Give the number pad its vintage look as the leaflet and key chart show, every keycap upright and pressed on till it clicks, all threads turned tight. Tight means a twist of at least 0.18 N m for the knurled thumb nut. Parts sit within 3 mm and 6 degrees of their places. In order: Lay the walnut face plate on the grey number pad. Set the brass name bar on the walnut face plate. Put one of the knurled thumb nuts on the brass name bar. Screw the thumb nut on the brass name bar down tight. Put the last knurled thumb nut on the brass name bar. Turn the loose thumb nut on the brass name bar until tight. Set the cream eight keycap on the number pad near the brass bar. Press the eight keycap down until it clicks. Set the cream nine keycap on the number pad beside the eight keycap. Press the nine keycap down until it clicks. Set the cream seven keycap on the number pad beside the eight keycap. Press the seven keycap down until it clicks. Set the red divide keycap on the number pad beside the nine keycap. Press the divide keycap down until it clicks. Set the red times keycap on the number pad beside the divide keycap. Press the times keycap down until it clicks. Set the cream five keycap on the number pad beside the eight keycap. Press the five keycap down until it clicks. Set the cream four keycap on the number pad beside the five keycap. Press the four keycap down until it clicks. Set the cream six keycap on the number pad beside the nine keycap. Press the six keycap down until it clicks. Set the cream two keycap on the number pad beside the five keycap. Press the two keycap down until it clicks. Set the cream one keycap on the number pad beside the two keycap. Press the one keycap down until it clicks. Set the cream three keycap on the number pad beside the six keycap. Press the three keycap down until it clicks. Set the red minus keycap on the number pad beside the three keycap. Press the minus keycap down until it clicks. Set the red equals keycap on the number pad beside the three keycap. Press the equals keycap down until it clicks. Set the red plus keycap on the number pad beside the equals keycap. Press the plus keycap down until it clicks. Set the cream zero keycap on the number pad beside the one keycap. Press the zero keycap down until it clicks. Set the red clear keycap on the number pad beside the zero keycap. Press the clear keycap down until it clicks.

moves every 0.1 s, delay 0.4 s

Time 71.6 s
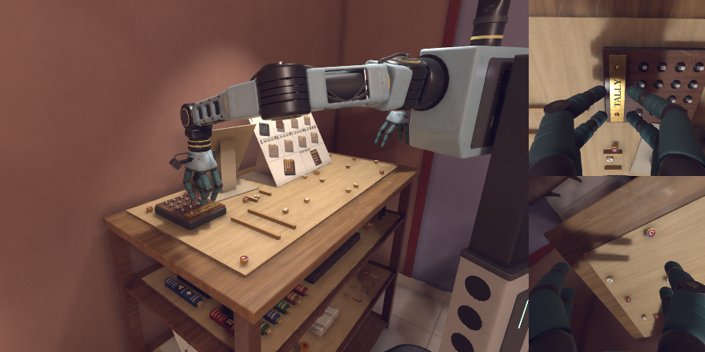C519 R633573566494599514409500458112t519434631i519566631m481566631r481434631e708504535 L458585450500600501423499564024t518520631i519480631m481479631r481520631e510513395

L522493519502514502500t500512500i500488500m500488500r500512500
L538493533503524503500i500489500m500489500
L550495544504532505500
L559498552504537506500
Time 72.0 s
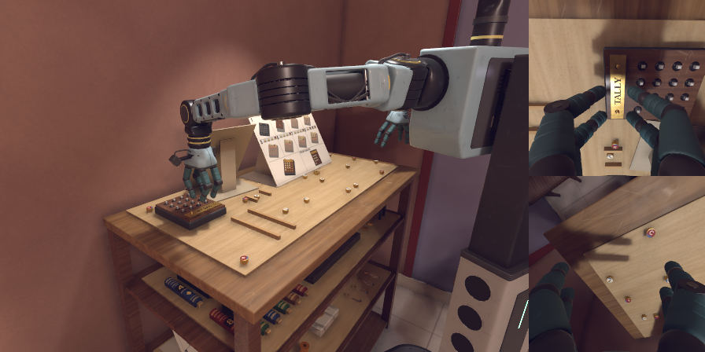C519 R633573566494599514409500458112t519434631i519566631m481566631r481434631e708504535 L458584450500600501423499564025t518520631i519479631m481479631r481520631e510513395

L563500556505540507500
L566502558504541507500
L567504558504541507500
L567505558502539507500
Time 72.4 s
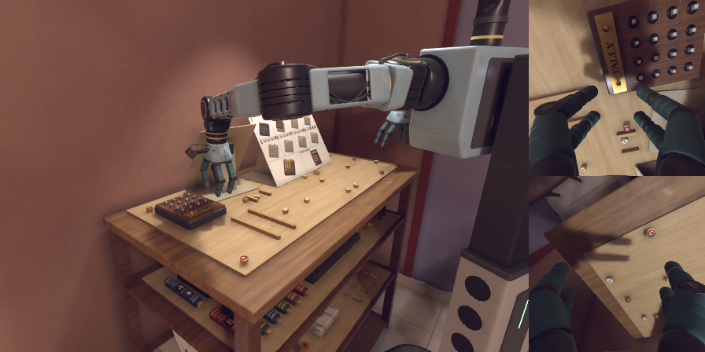C519 R633573566494599514409500458112t519434631i519566631m481566631r481434631e708504535 L470582461496600504443494582047t518532631i519469631m481469631r481531631e511513393

Re498500500 L567505558502538507500e486492548
L567506559500537507500
L566506559499536506500
L564507560496535504500
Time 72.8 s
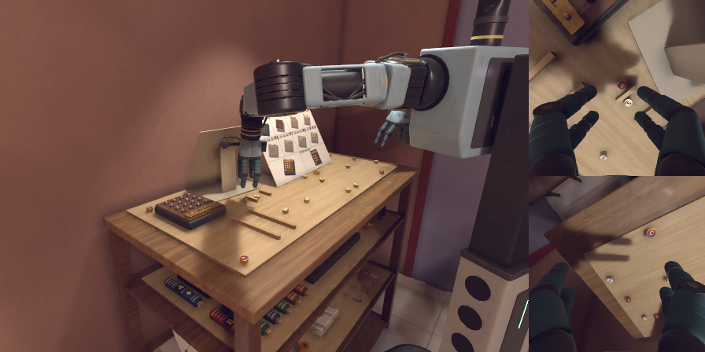C519 R633573566494599514409500458112t519434631i519566631m481566631r481434631e708504535 L488583477491599510480488597048t518532631i519468631m481468631r481532631e508512398

L564507561493535502500e505491586
L563507563490537500500
L561507564488539499500
L560507565486541497500
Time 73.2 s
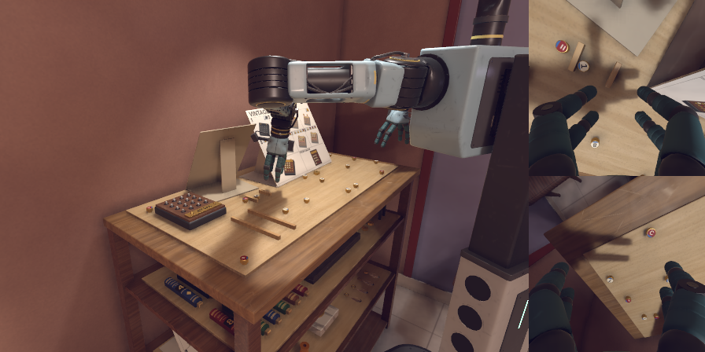C519 R633573566494599514409500458112t519434631i519566631m481566631r481434631e708504535 L512585499488598514528489596048t518532631i519468631m481468631r481532631e504509416

L560507565486543495500
L558507563486543492500
L554507559487541491500
L544508547490533491500
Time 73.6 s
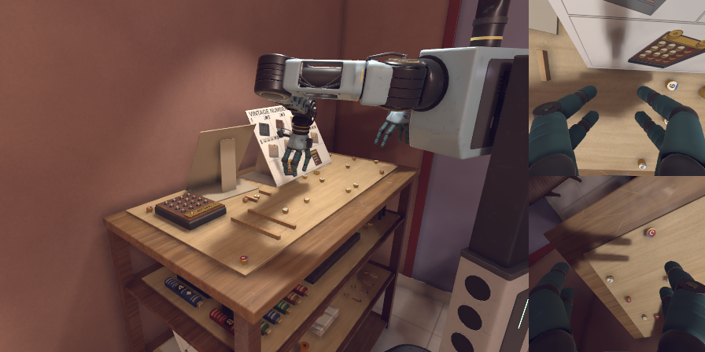C519 R633573566494599514409500458112t519434631i519566631m481566631r481434631e708504535 L531588519492600506564500577048t518532631i519468631m481468631r481532631e508507445

L533507534493525492500
L519505518497515495500
L509502508
hold
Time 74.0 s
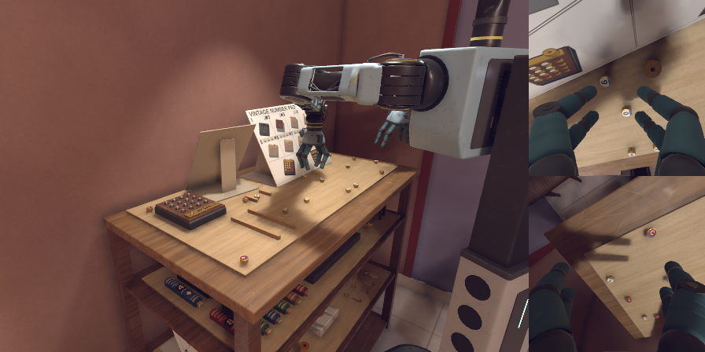C519 R634574567494599514409500458112t519434631i519566631m481566631r481434631e709504535 L549590539499600491592504539048t518532631i519468631m481468631r481532631e524512472

hold
hold
hold
hold
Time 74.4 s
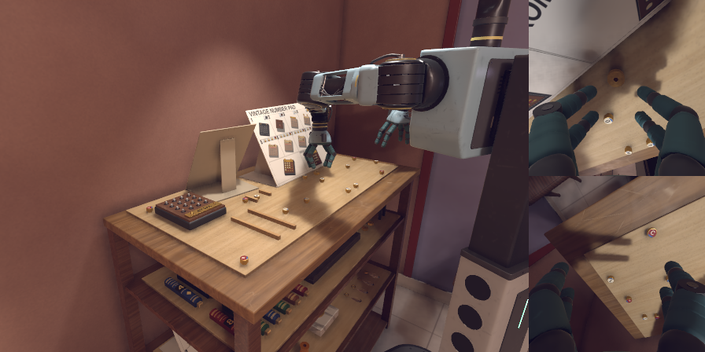C519 R634574566494599514409500458112t519434631i519566631m481566631r481434631e709504535 L556592546503599486598500522048t518532631i519468631m481468631r481532631e537517481

hold
L498500497
hold
hold
hold
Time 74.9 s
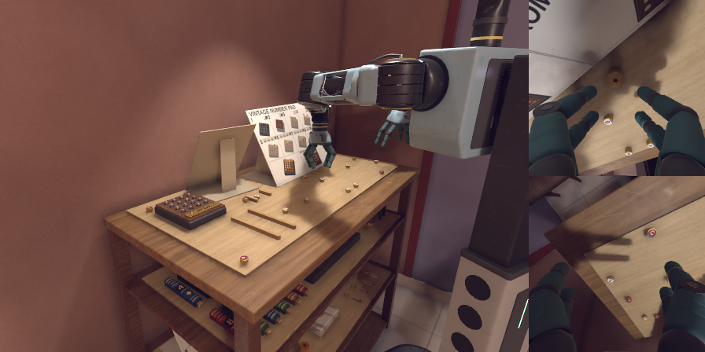C519 R634574566494599514409500458112t519434631i519566631m481566631r481434631e709504535 L556592546503599486598500522048t518532631i519468631m481468631r481532631e537517481

hold
L499508499t500495500i500505500m500505500r500495500
L499516499
L499521499t500495500i500505500m500505500r500495500
L499520499t500494500i500505500m500505500r500495500
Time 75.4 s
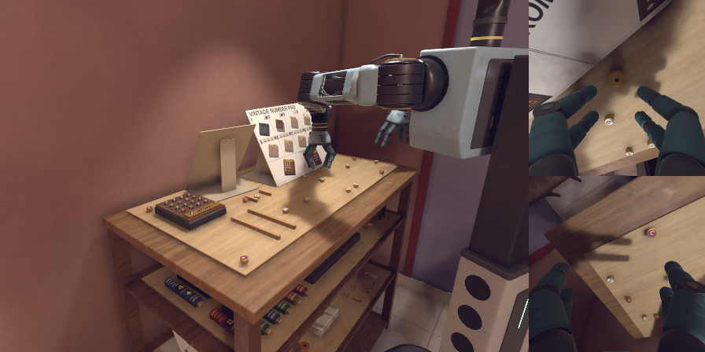C519 R634574566494599514409500458112t519434631i519566631m481566631r481434631e709504535 L556592546503599486598500522048t518532631i519468631m481468631r481532631e537517481

L500514499t500494500i500505500m500505500r500495500
L500508498t500494500i500505500m500505500r500495500
Lt500494500i500505500m500505500r500495500
Lt500494500i500505500m500505500r500495500
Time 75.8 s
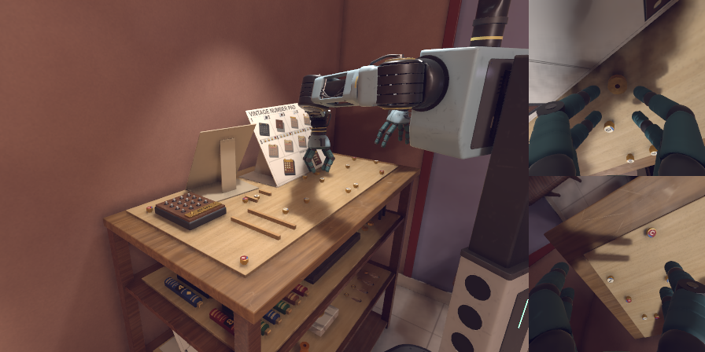C519 R634574566494599514409500458112t519434631i519566631m481566631r481434631e709504535 L555597546503599486598500522038t518527631i519472631m481472631r481528631e538519482

Lt500494500i500505500m500505500r500495500
Lt500494500i500505500m500505500r500495500
Lt500499499i500501500m500505500r500495500
Lm500505500r500495500
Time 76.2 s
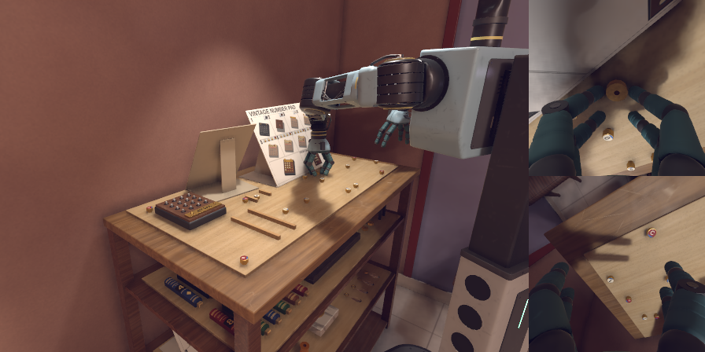C519 R634573566494599514409500458112t519434631i519566631m481566631r481434631e709504535 L555600546503599486598500522026t518521631i519478631m481478631r481522631e539521482

Li500500499m500505500r500495500
Lm500505500r500495500
Lt500499500m500505500r500495500
Lm500505500r500495500
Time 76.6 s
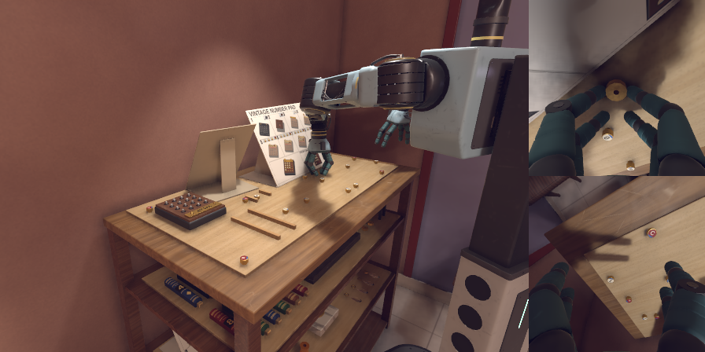C519 R634574566494599514409500458112t519434631i519566631m481566631r481434631e709504535 L556600546503599487598500522023t518519632i519480632m481484631r481517631e539521482

Lm500505500r500495500
Lm500505500r500495500
Lm500505500r500495500
Lt500494498i500507498m500506497r500494497
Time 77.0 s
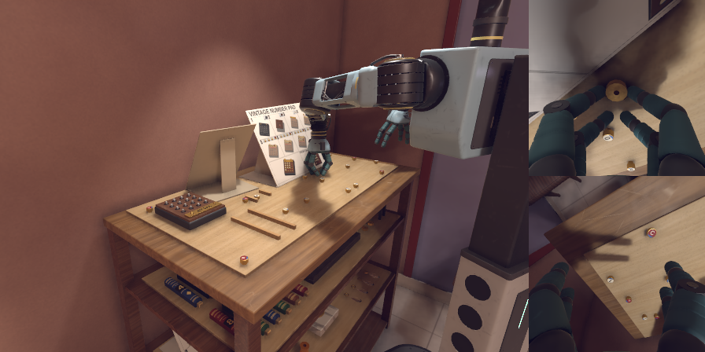C519 R634574566494599514409500458112t519434631i519566631m481566631r481434631e709504535 L555600546503599486598500522024t518519631i519479631m481489631r481511631e539521482

Lt500490496i500515495m500512493r500488493
Lt500486494i500520492m500517489r500482489
Lt500488495r500483490
Li500520492m500516491
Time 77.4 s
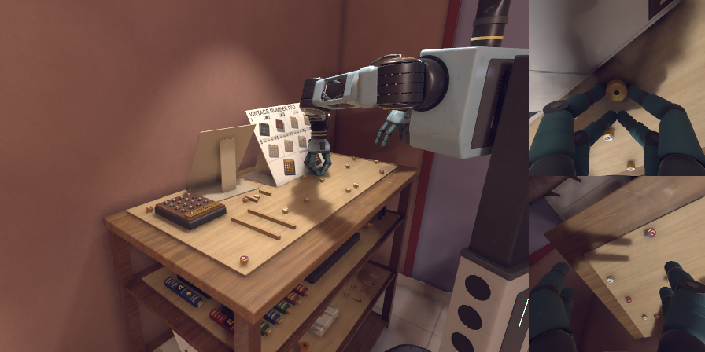C519 R634574566494599514409500458112t519434631i519566631m481566631r481434631e709504535 L555600546503599486598500522024t518519631i519479631m481493632r481507632e539521482

Lt500489496r500484491
hold
L500498498
L500495498t500491497i500517494m500513493r500487493
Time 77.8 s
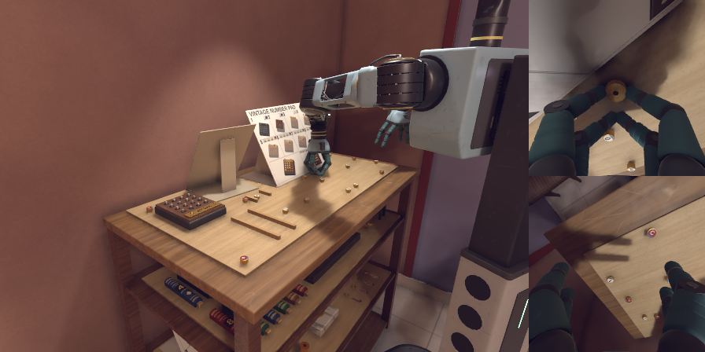C519 R634574566494599514409500458112t519434631i519566631m481566631r481434631e709504535 L555600546503599486598500522020t518516630i519481631m481495630r481505630e539522482

L497492493500494501500t500495499i500511496m500508496r500492496
L492490485501485502500t500496499i500509497m500506497r500494497
L484488471501471505500t500496499
L475486458502457507500
L469484446502446508500t500493498i500511497m500508496r500491496e450476458
L466484440502439508500t500492498i500513496m500510495r500490495e451474450
L465485437502436508500t500491497i500515495m500512494r500488494
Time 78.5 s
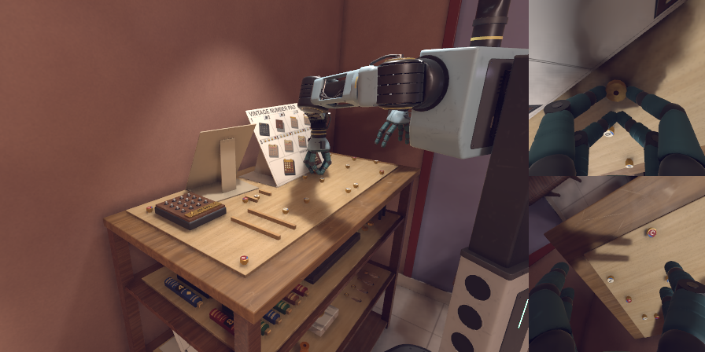C519 R634574567494599514409500458112t519434631i519566631m481566631r481434631e709504535 L555599545503599486597501525020t518517630i519481631m481494630r481506630e537520480

L465487437503435508500t500490497i500517494m500514493r500486493
L465488437503434508500t500488496i500518493m500516492r500484492
L465488437504434507500i500519492r500484491
L465489437504434506500
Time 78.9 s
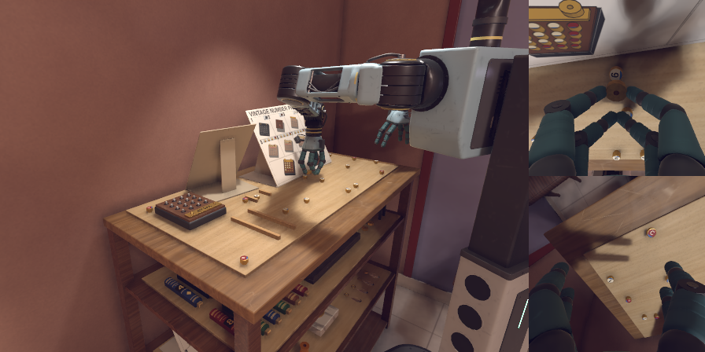C519 R634574566494599514409500458112t519434631i519566631m481566631r481434631e709504535 L545594530500600491568507573020t518517631i519481631m481494630r481506630e520512467

L465489438505434506500
L465489438505434505500
L466489439506434505500
L465489441507434504500
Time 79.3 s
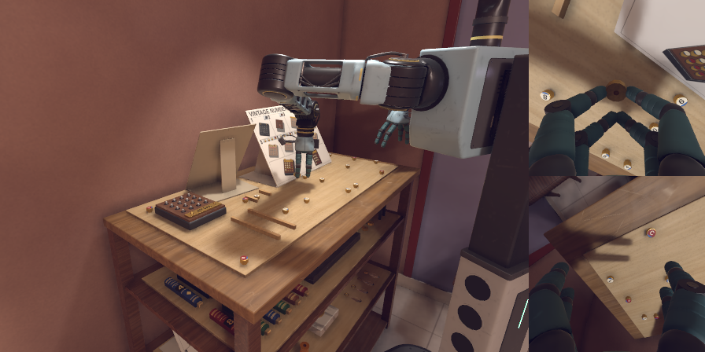C519 R634574566494599514409500458112t519434631i519566631m481566631r481434631e709504535 L534590510497600495501506600020t518517631i519481631m481495630r481505630e508507447

L465489445507434504500
L457491455507433503500
L444495469506433502500
L432499478506433502500
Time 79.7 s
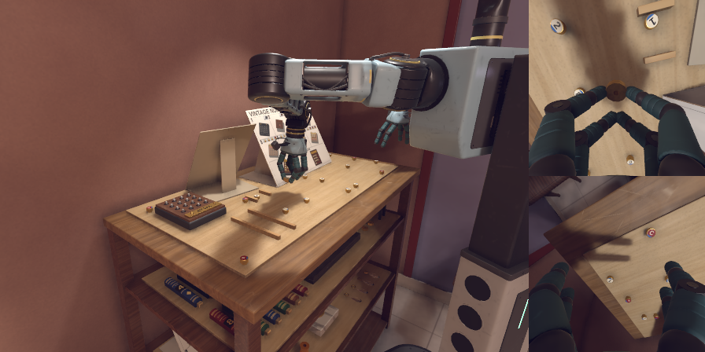C519 R633573566494599514409500458112t519434631i519566631m481566631r481434631e709504535 L522586491495600498433497574020t518517631i519481630m481495630r481505630e504508421

L426502479506434501500
L424503475507434502500
L425504470507434502500
L428504467507436502500
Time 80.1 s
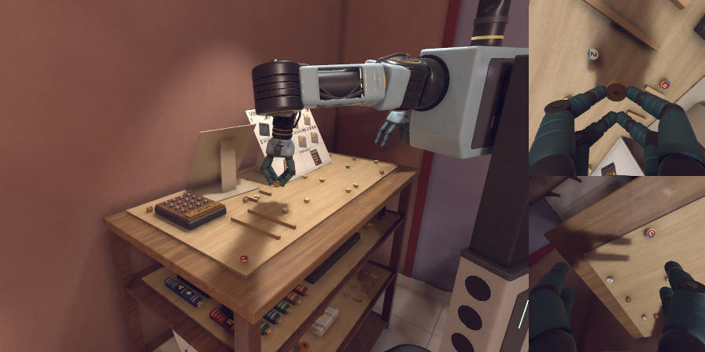C519 R634573566494599514409500458112t519434631i519566631m481566631r481434631e708504535 L509583476491600502401491508020t518517631i519481630m481495630r481505630e508512400

L433504467507439502500
L442504471507447502500
L454504477505458502500
L470503485504471502500
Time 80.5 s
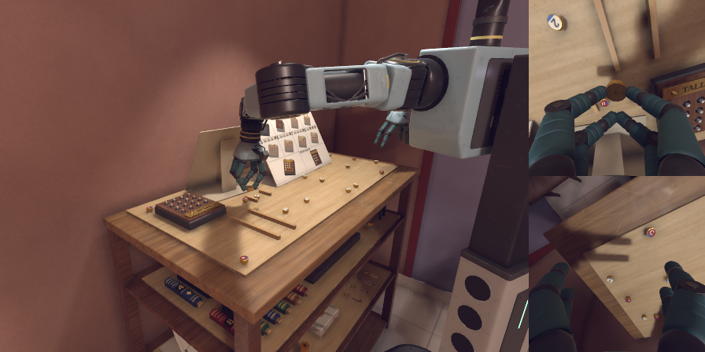C519 R633574566494599514409500458112t519434631i519566631m481566631r481434631e708504535 L484584469490599502422493438020t518517631i519481630m481495630r481505630e510513395

L484502491
hold
Lt500492497i500513495m500511495r500489495
Lt500495499i500508498m500506498r500494498
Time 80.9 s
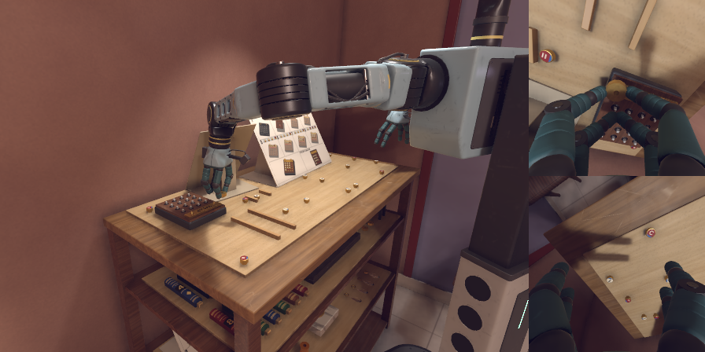C519 R633573566494599514409500458112t519434631i519566631m481566631r481434631e708504535 L464586460488599502473499404020t518517631i519481630m481495630r481505630e510513395

hold
hold
Li500509497r500493497
L502498500
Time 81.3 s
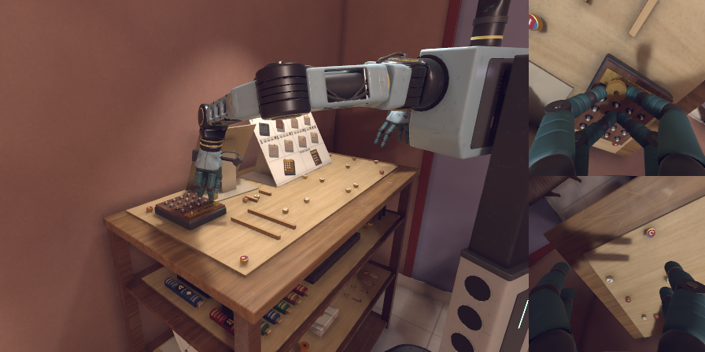C519 R633573566494599514409500458112t519434631i519566631m481566631r481434631e708504535 L460587458486599502486500401020t518517631i519481630m481495630r481505630e510513395

L503498501
hold
hold
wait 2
L500502500
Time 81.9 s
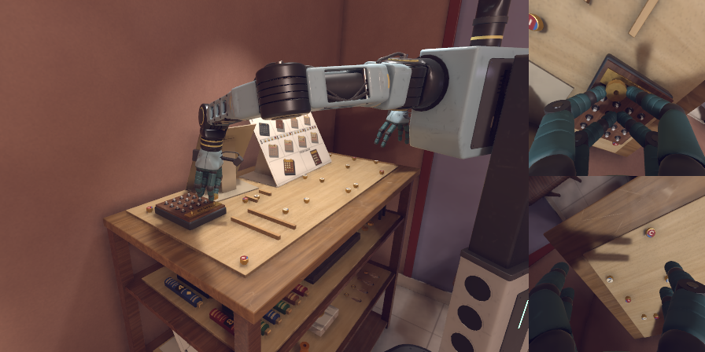C519 R633573566494599514409500458112t519434631i519566631m481566631r481434631e708504535 L460587458486599502486500401021t518518631i519481631m481494630r481506631e510513395

L499504501500500499500
L499505501
L500504501
L501503500
L501503499
L502503499
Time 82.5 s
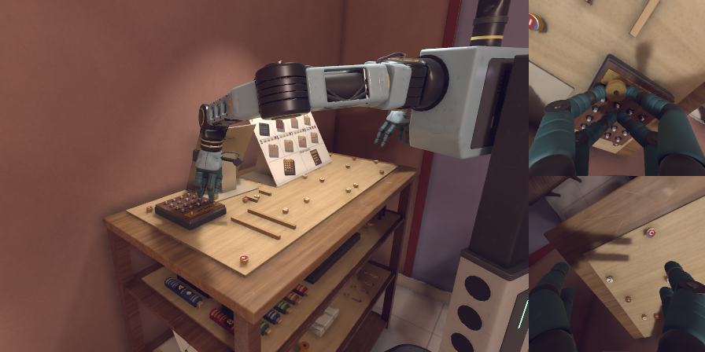C519 R633573566494599514409500458112t519434631i519566631m481566631r481434631e708504535 L460587458486599502486500401021t518518631i519481631m481494630r481506631e509513396

L502503499
L501502500
L501501500
hold
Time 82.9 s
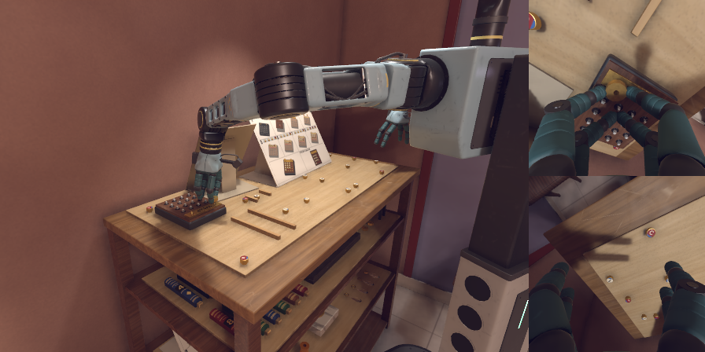C519 R633573566494599514409500458112t519434631i519566631m481566631r481434631e708504535 L460589458487599502486500401021t518518631i519481631m481494630r481506631e509513397

hold
L501500501500508501500t500492497i500513495m500511494r500489494
L502500502500519501500t500490496i500516494m500513493r500486493
L503500505500538500500t500489496i500517494m500514493
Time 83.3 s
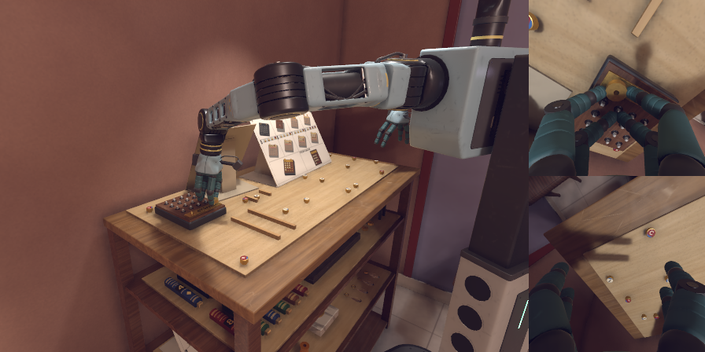C519 R633573566494599514409500458112t519434631i519566631m481566631r481434631e708504535 L460590458487599502486500401021t518518631i519481631m481494630r481506631e509513397

L504500507501554500500r500486493
L506500508501565500500t500488496i500518493m500516492r500484492
L508500507501570500500t500486495i500521492m500519490r500481490
L510500506500572500500t500484493i500525489m500522487r500478487
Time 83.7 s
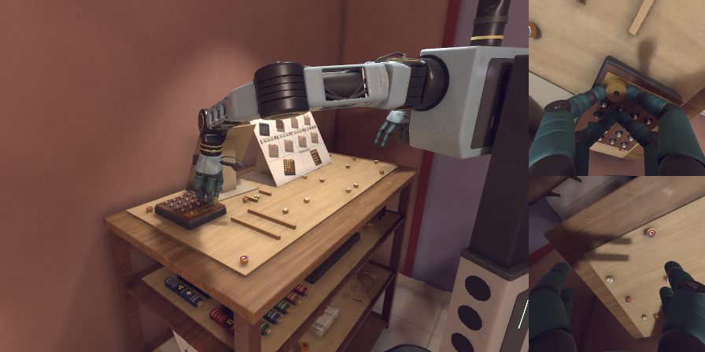C519 R633573566494599514409500458112t519434631i519566631m481566631r481434631e708504535 L460590459487599504474500403020t518517631i519481630m481495630r481506630e509513397

L511500504500573500500t500482492i500528487m500524485r500475484
L512500502501574500500t500480491i500531485m500527482r500473482
L512499500501573500500t500478490i500533482m500530479r500470479
L512499498501573500500
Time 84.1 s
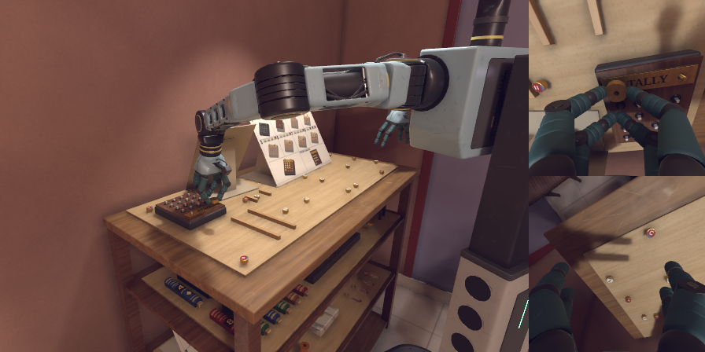C519 R633573566494599514409500458112t519434631i519566631m481566631r481434631e708504535 L462590462493599512417501444019t518517631i519481630m481495630r481505630e509513396

L511499496501573500500m500529479
L510500494501573500500
L509500492501573500500
L507500491501573500500
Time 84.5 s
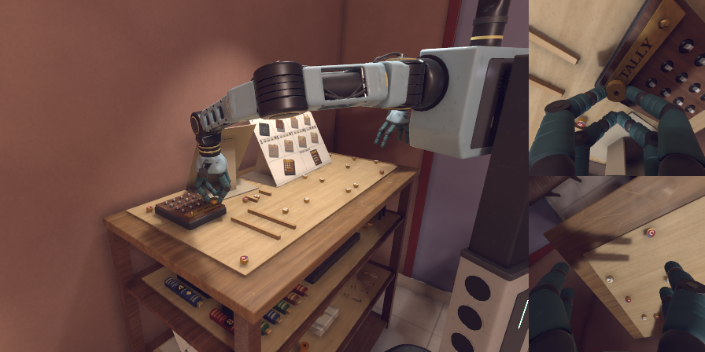C519 R633573566494599514409500458112t519434631i519566631m481566631r481434631e708504535 L465590462504599513403501522019t518517630i519482630m481495630r481505630e509512398

L505500490501573500500
L503500489500573500500
L501499489500573500500
L498500489500573500500
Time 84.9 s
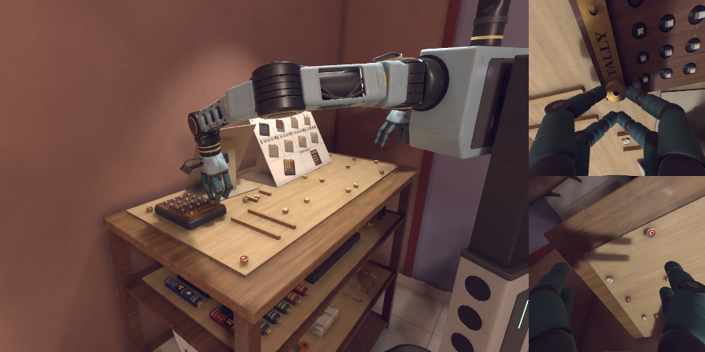C519 R633573566494599514409500458112t519434631i519566631m481566631r481434631e708504535 L468590460513599507450500587018t518516630i519482630m481495630r481505630e508513400

L496500490501573500500
L495500491501573500500
L493500493500573500500
L492499495500573500500
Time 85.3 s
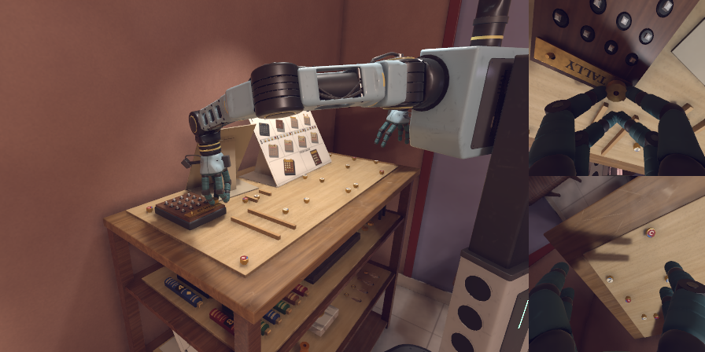C519 R633573566494599514409500458112t519434631i519566631m481566631r481434631e708504535 L469590457514599496530500596018t518516630i519482630m481495630r481505630e507513402

L491499497500573500500
L490500499500573500500
L491500501500572500500
L492499502500564500500
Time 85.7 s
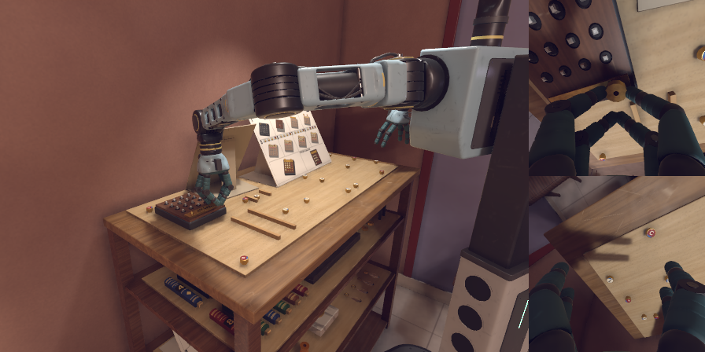C519 R633573566494599514409500458112t519434631i519566631m481566631r481434631e708504535 L467591454506599488590500543018t518516630i519482630m481495630r481505630e507513402

L494500503500553500500
L496500502500535500500
L499499501
hold
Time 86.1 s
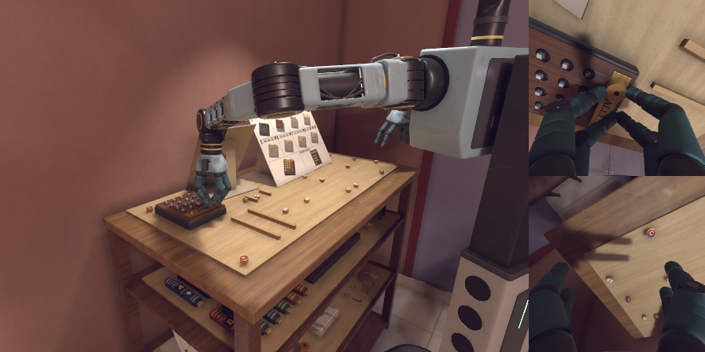C519 R633573566494599514409500458112t519434631i519566631m481566631r481434631e708504535 L463591454495599487593500464018t518516630i519482630m481495630r481505630e507513401

Lt500484494i500526488m500522486r500477486
Lt500490497i500517494m500514493r500485493
Lt500491497i500516494m500513493r500486493
L501500500500503500500t500495499i500509498m500507497r500493497
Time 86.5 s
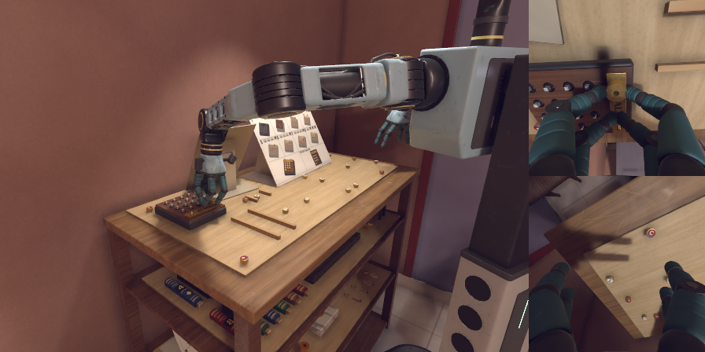C519 R633573566494599514409500458112t519434631i519566631m481566631r481434631e708504535 L461591454491599490573500431018t518516630i519482630m481495630r481505630e508512400

L500500500500508500500t500499500i500501500m500501500r500499500
L500500500500511500500t500502500i500498500m500498500r500502500
L500500500500510500500t500504499i500496499m500496499r500504499
L501499500500502500500t500506500i500494500m500488500r500512500
L502497499500491500500t500506500i500493500m500487500r500513500
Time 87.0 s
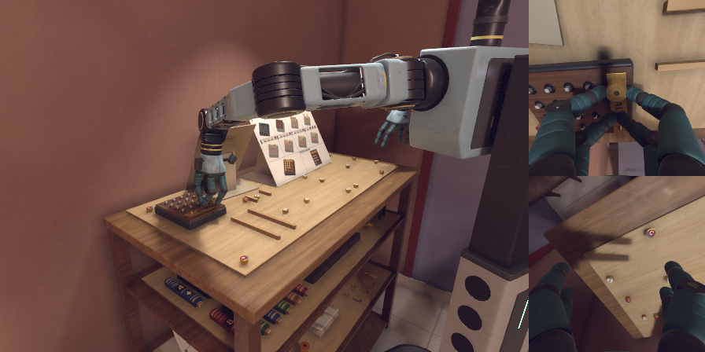C519 R633573566494599514409500458112t519434631i519566631m481566631r481434631e708504535 L461591454491599490571500430020t518518631i519481631m481494630r481506631e508512400

L504497497500473500500t500501501i500498501m500488501
L507497496500454500500t500499500i500503500r500507500
L509498496500439500500i500504500
L510499497499431500500
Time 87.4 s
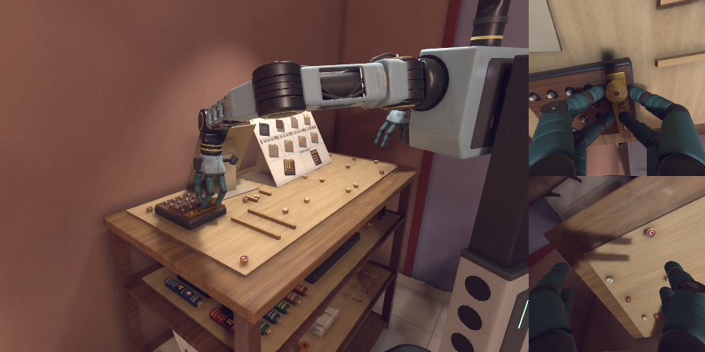C519 R633573566494599514409500458112t519434631i519566631m481566631r481434631e708504535 L461591455490599491565500424030t518522631i519476631m481488630r481513631e508512399

L511499498499428500500
L511499500499427500500m500499500
L511499502500426500500
L511499504500426500500
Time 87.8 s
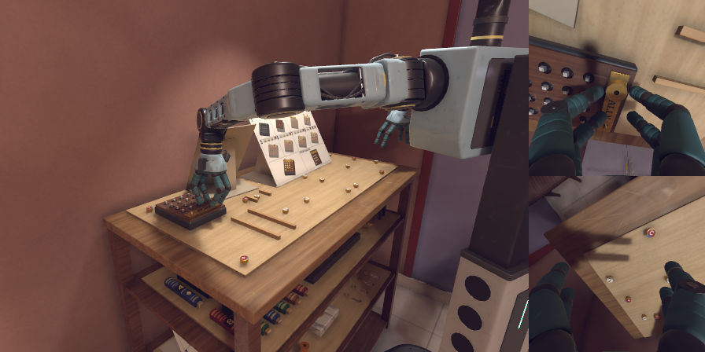C519 R633573566494599514409500458112t519434631i519566631m481566631r481434631e708504535 L463590454495599488590500457030t518523631i519477631m481479631r481521631e508513400

L509499505500426500500
L508499507499427500500
L506499509499427500500
L504499509499427500500
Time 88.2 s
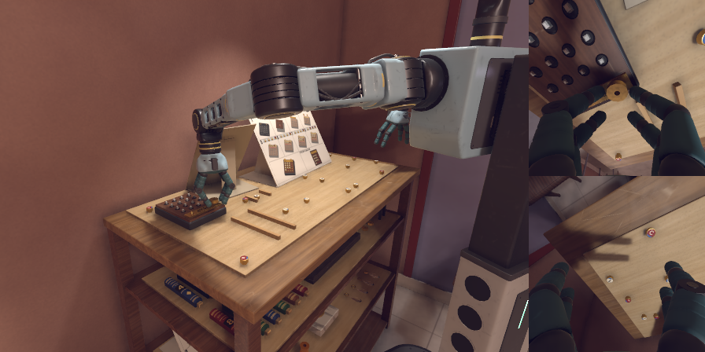C519 R633573566494599514409500458112t519434631i519566631m481566631r481434631e708504535 L466590454507599488589499546028t518522631i519478631m481478631r481522631e507513402

L502499510500426500500
L499499509500426500500
L498499508500426500500
L496499507500427500500
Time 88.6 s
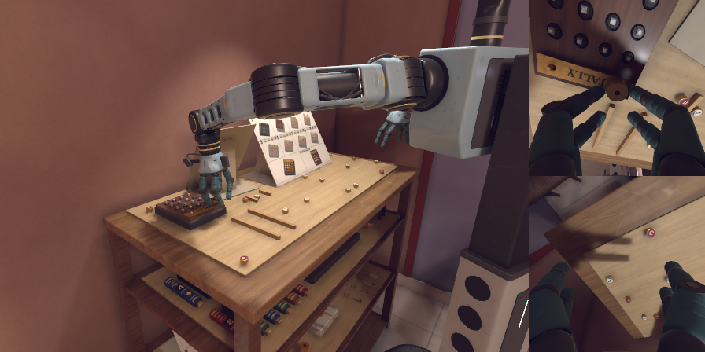C519 R633573566494599514409500458112t519434631i519566631m481566631r481434631e708504535 L469590457514599496526500597028t518522631i519478631m481478631r481522631e507513402

L494499507500427500500
L493499505500427500500
L492499503500427500500
L491499501500426500500
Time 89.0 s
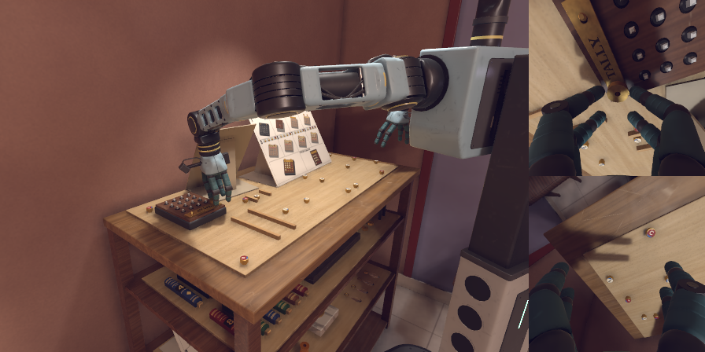C519 R633573566494599514409500458112t519434631i519566631m481566631r481434631e708504535 L468590460512599508446500584028t518522631i519478631m481478631r481522631e508512400

L491499499500426500500
L491499497500426500500
L492499495500427500500
L494499494500427500500
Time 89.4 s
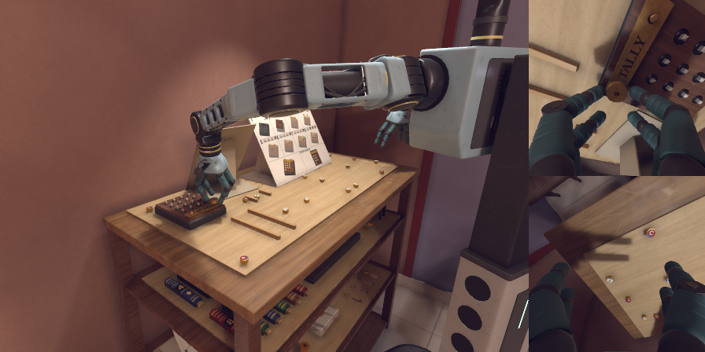C519 R633573566494599514409500458112t519434631i519566631m481566631r481434631e708504535 L465590462503599514402500517028t518522631i519478631m481478631r481522631e509511397

L495498492500426500500
L497499491500426500500
L498499491500431501500
L500499491500440501500
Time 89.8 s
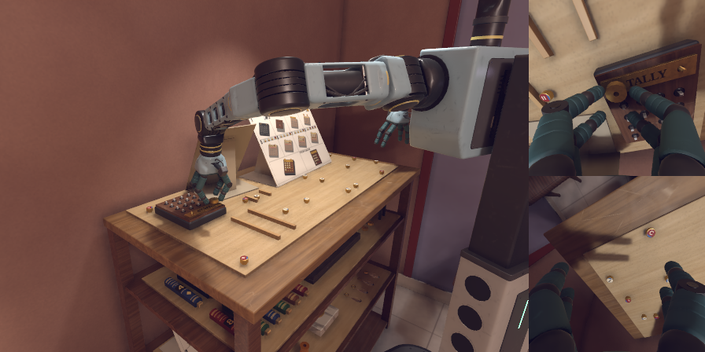C519 R633573566494599514409500458112t519434631i519566631m481566631r481434631e708504535 L462590461492599511421501439028t518522631i519478631m481478631r481522631e509511396

L501499493500456500500
L501499496500474500500
hold
hold
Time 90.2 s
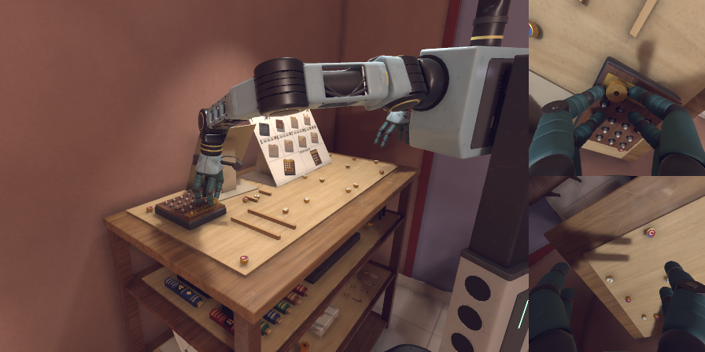C519 R633573566494599514409500458112t519434631i519566631m481566631r481434631e708504535 L460590459487599503481500402028t518522631i519478631m481478631r481522631e509511397

hold
hold
L502499500500504500500t500495500i500505500m500505500r500495500
L502499501500512501500
